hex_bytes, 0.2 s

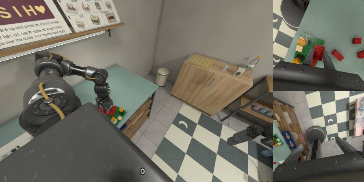R 328 291 32, 0 100 0, 77 0 -64, 110. L -224 611 354, -8 98 -18, -91 0 42, 30. Base. Head 40 47. Camera 721, 1 74 67, 100 -1 0

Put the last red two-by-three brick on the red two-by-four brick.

8008008008008008000007787CC8317CB8148CFFFF800800800800800
